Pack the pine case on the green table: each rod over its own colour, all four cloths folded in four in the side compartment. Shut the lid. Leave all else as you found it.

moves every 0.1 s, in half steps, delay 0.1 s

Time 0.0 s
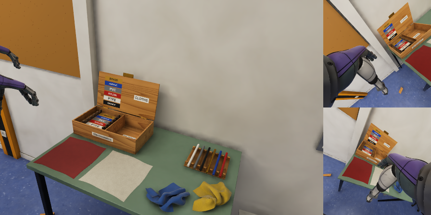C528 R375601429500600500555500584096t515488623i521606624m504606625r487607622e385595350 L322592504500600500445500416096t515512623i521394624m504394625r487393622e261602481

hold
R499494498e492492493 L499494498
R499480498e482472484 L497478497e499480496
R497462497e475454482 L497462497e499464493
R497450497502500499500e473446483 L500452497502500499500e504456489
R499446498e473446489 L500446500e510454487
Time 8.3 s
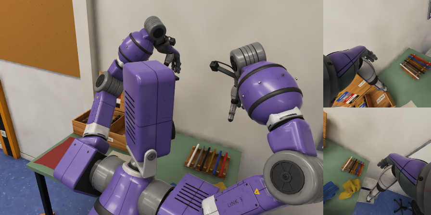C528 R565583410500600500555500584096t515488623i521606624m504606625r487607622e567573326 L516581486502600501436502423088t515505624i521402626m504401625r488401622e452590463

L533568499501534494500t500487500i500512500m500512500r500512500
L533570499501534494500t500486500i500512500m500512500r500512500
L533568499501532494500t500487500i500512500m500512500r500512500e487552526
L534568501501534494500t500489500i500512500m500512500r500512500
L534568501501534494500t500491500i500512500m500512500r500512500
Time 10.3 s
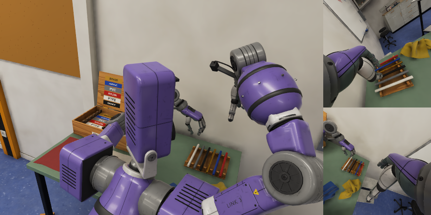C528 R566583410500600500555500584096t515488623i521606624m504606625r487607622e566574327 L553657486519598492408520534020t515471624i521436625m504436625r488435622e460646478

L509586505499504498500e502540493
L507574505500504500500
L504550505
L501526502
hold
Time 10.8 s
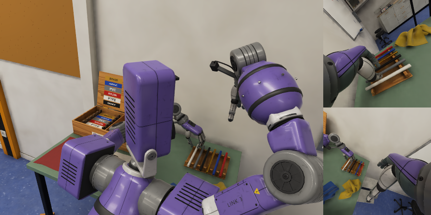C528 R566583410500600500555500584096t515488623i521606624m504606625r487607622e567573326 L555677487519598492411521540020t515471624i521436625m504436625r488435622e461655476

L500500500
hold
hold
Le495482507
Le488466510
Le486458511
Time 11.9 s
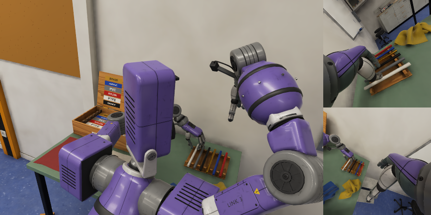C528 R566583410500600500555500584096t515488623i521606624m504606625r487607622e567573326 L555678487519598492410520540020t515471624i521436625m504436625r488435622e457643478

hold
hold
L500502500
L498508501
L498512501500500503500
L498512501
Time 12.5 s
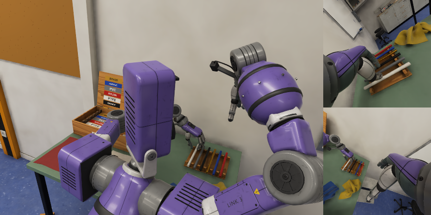C528 R565583410500600500555500584096t515488623i521606624m504606625r487607622e567573326 L555679487519598492410521539020t515471624i521436625m504436625r488435622e457641478

L500512500
L498512501
L498510501501500502500
L498510501
L500510500
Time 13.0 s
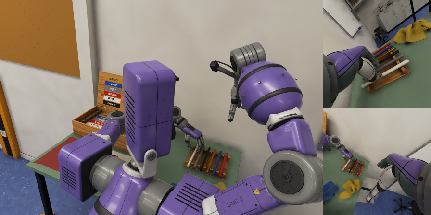C528 R565583410500600500555500584096t515488623i521606624m504606625r487607622e567573326 L555682487517598492410519539020t515471624i521436625m504436625r488435622e457642478

L501512502
L501512502501500502500
L500512500
L499512498
L497512500
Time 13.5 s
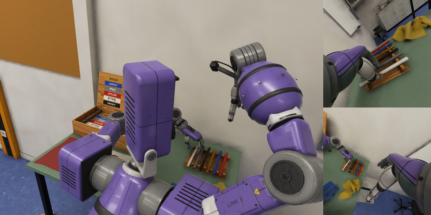C528 R565583410500600500555500584096t515488623i521606624m504606625r487607622e567573326 L555685488516598493410518540020t515471624i521436625m504436625r488435622e457643478

L498512501
L501512502
L500510500
L500510500
L500510500
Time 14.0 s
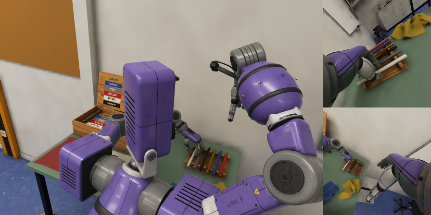C528 R566583410500600500555500584096t515488623i521606624m504606625r487607622e567573326 L555688488516598493410518540020t515471624i521436625m504436625r488435622e457645478

L500510500e503498500
L500508500
hold
hold
hold
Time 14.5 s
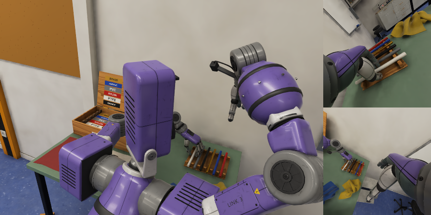C528 R565583410500600500555500584096t515488623i521606624m504606625r487607622e567573326 L555691488516598493410518540020t515471624i521436625m504436625r488435622e457645478

Lt500495500i500505500m500505500r500505500
hold
Li500505500m500505500r500505500
Lt500496500i500506500m500506500r500505500
Lt500496500m500506500r500505500
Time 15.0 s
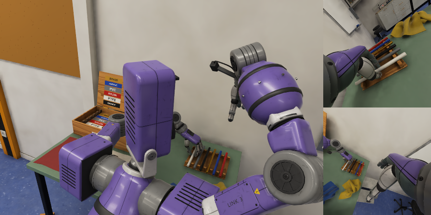C528 R566583410500600500555500584096t515488623i521606624m504606625r487607622e567573326 L555690488516598493410518540011t515466624i521441626m504441626r488440622e457645478

Lt500501500m500501500r500506500
Lt500493497i500503498m500502498r500502499
Lt501486495i499506497m500503497r500503499
Lt502481493i499508496m500505497r501504498
Lr501503499
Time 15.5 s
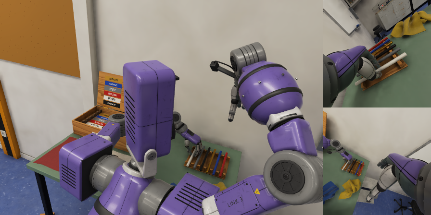C528 R566583410500600500555500584096t515488623i521606624m504606625r487607622e567573326 L555691488516598493410518540007t515465624i521443625m504443625r487443622e457645478

Lt502483494r501504498
Lt502484495
hold
Lr500503499
hold
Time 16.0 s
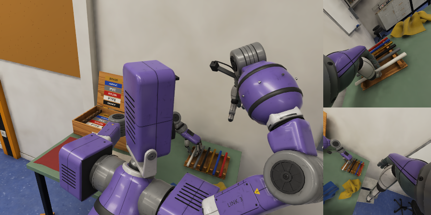C528 R566583410500600500555500584096t515488623i521606624m504606625r487607622e567573326 L555691488516598493410518540007t515465624i521443625m504443625r488443622e457645478

L500492500
L500482500
L500466500
L500452500
L494442502498498501500
L481438505500494503500
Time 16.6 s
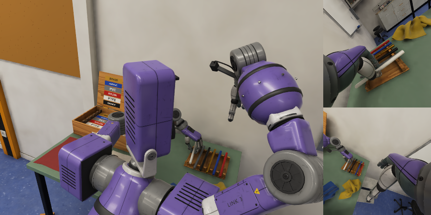C528 R565583410500600500555500584096t515488623i521606624m504606625r487607622e567573326 L555684488516598493410518540006t516464624i520442625m504443625r487444621e457642478

L461434509501488502500t500485495i500510497e457458507
L440436512501482502500e428456504
L426436516500478503500e418458500
L421436517501476504500
L420446518499474506500
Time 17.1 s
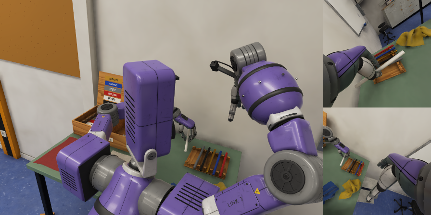C528 R565583410500600500555500584096t515488623i521606624m504606625r487607622e567573326 L542667490515599496405516528006t516464624i521442626m504443625r487444621e443632479

L415454522498472504500t499484494
L409470527498470504500
L407484531499468506500e420490477
L410494534497466505500e425492473
L410496534497466505500
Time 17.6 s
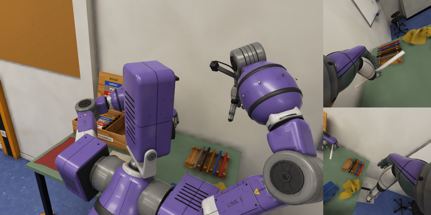C528 R565583410500600500555500584096t515488623i521606624m504606625r487607622e567573326 L519657497512599499401512501006t516464624i521442626m504443625r487444621e421627475

L411498533499468506500
L410496534499468506500
L410496534498466504500
L410496534498466504500
L408496536498466507500
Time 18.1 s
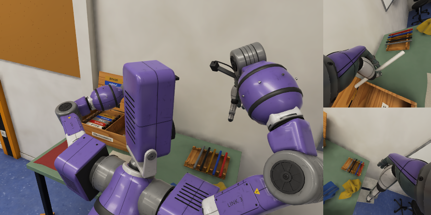C528 R565583410500600500555500584096t515488623i521606624m504606625r487607622e567573326 L494656506508600500405508469006t516464624i521442626m504443625r487444621e404628466

L410496534498468507500
L411496533498468504500
L410496534498466504500t498485494m501504499
L410498534499466506500
L411498533499466506500
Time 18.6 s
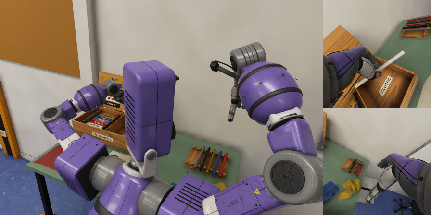C528 R565583410500600500555500584096t515488623i521606624m504606625r487607622e567573326 L469655516504600500419504441006t516464624i521442626m504443625r487444621e392631458

L408498536499466506500
L407498534498468504500
L407500531498472504500
L412504527500476503500
L413508526500478503500
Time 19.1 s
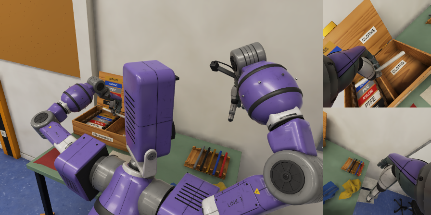C528 R565583410500600500555500584096t515488623i521606624m504606625r487607622e567573326 L444655525501600500440500420006t515464624i521443626m504443626r487444622e386633452

L412508525501480502500
L414510523501482502500
L415510522500484500500
L425520519500486500500
Re499500498 L450536512501490502500e490514488
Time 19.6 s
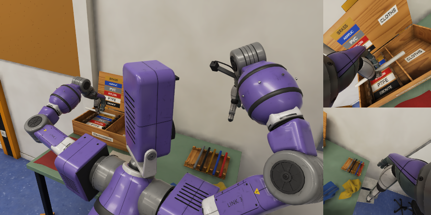C528 R565583410500600500555500584096t515488623i521606624m504606625r487607622e567573326 L420657531500600499456499410006t515464624i521443626m504443626r487444622e382635447

L472542507
L493536503
L497526500
L500510500
hold
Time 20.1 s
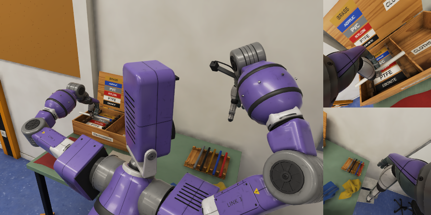C528 R565583410500600500555500584096t515488623i521606624m504606625r487607622e566573326 L413666533499600500460500408006t515464624i521443626m504443626r487444622e380637444

L502500499
hold
hold
L500502500
L501506502499502498500
L501510502499504498500
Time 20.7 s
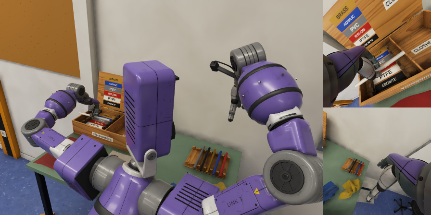C528 R565583410500600500555500584096t515488623i521606624m504606625r487607622e566573326 L413666533499600500460500409006t515464624i521443626m504443626r487444622e380637444

L501512502500504500500
L500512500500504500500
L501510502500504500500
L501510502502504499500
L501510502502504499500
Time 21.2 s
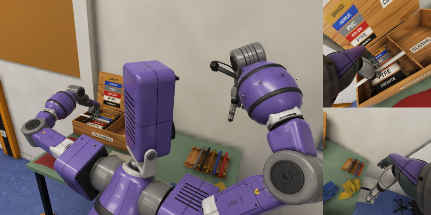C528 R565583410500600500555500584096t515488623i521606624m504606625r487607622e566573326 L413669533500600500456500410006t515464624i521443626m504443626r487444622e380637444

L500512500
L500512500500502500500t499485495i499510496r501503499
L500512500
L500510500
L500510500
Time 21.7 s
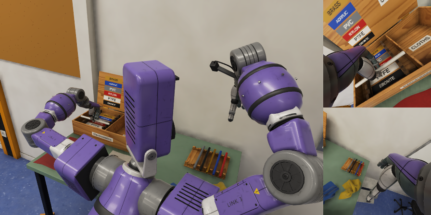C528 R565583410500600500555500584096t515488623i521606624m504606625r487607622e566573326 L414673534500600500454500411006t515465624i520443625m504443625r488444622e380638443

L500512500
L500510500
L500506500
L500504500
L500506500
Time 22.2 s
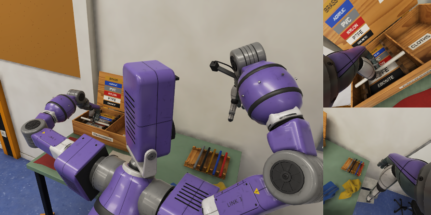C528 R565583410500600500555500584096t515488623i521606624m504606625r487607622e566573326 L414675534500600500454500411006t515465624i520443625m504443625r488444622e380638443

hold
L499504498
L499504498
L500506500
L500506500
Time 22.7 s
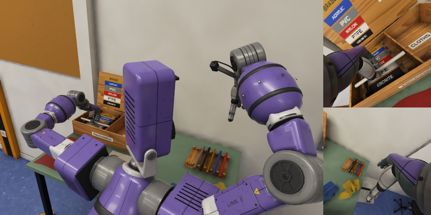C528 R565583410500600500555500584096t515488623i521606624m504606625r487607622e566573326 L414676533500600500454500411006t515465624i520443625m504443625r488444622e379638443

L500506500
hold
L500504500
L500506500
hold
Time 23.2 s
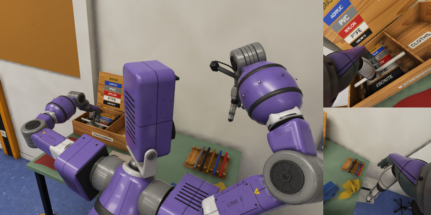C528 R566583410500600500555500584096t515488623i521606624m504606625r487607622e566573326 L414678534500600500454500411006t515465624i520443625m504443626r488444622e379638443

L500500500
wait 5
L499500498t500487495i500508497m500503498r500502499
Lt500495498i500503499m500501499r500501500
Lt500501500i500499500m500499500r500499500
hold
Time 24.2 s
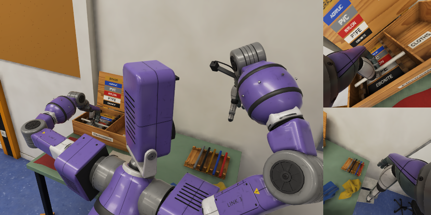C528 R566583410500600500555500584096t515488623i521606624m504606625r487607622e566573326 L414678534500600500454500411007t515465624i521443625m504443625r488444622e379638443

Lt500502500i500499500m500498500r500498500
Lt500502500i500498500m500498500r500498500
Lt500504500i500497500m500496500r500496500
Lt500502500m500497500
Li500498500m500497500r500496500
hold
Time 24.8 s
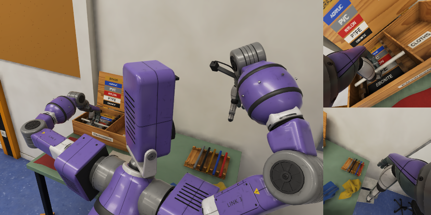C528 R565583410500600500555500584096t515488623i521606624m504606625r487607622e566573326 L414678533500600500454500411016t515469624i521438626m504438626r488439622e379638443

Li500499500
Lt500501501
hold
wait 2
L500488500
L500474500
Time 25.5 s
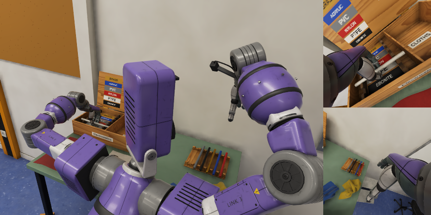C528 R565583410500600500555500584096t515488623i521606624m504606625r487607622e566573326 L414678533500600500454500411018t515470625i521437626m504437626r488437622e379638443

L503458500
L506448501
L517444496500502500500
L535446492502506499500
L563458485506512498500
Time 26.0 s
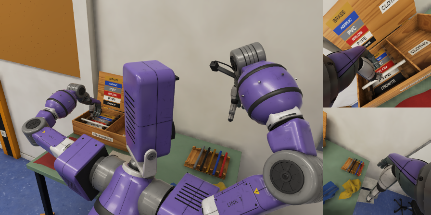C528 R565583410500600500555500584096t515488623i521606624m504606625r487607622e566573326 L416665533501600500453501412018t515470625i521437626m504437626r488437622e381637444

L586470479509514495500
L595476478508514494500
L598478475508516494500
L596480476508518494500
L600482474508520494500
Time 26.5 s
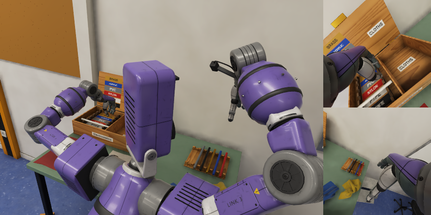C528 R565583410500600500555500584096t515488623i521606624m504606625r487607622e566573326 L440657528505600508442509419018t515470625i521437626m504437626r488437622e382635447

L599488469505526493500
L596496466502530496500
L598500465500532497500
L595502465500534497500
Re500500500 L595502465500534497500e534482532
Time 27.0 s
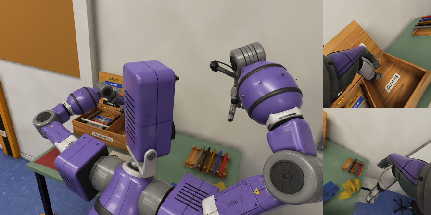C528 R565583410500600500555500584096t515488623i521606624m504606625r487607622e566573326 L466655519511599509424514437018t515470625i521437626m504437626r488437622e388633453

L595502465500534500500
L596500464502534499500
L594504463500534497500
L596504464499534498500
L598502465499534498500
